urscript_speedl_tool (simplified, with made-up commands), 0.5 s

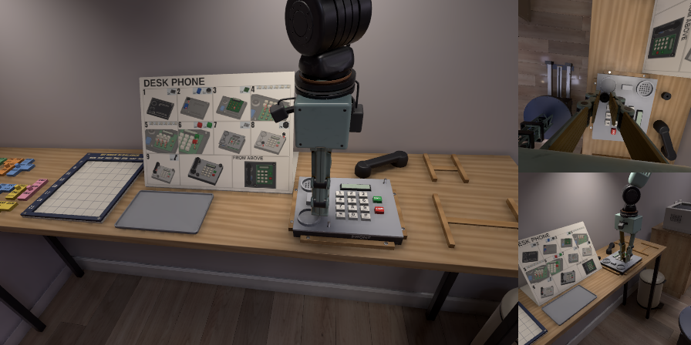R 80 426 447, 0 100 1, 22 -1 98, 24. Camera 520, -6 61 79, 99 11 0

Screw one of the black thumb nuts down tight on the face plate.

speedl(in_tool([-0.030, -0.019, 0.023, 0.01, 0.01, -0.24]), a=5)
rq_move(236)
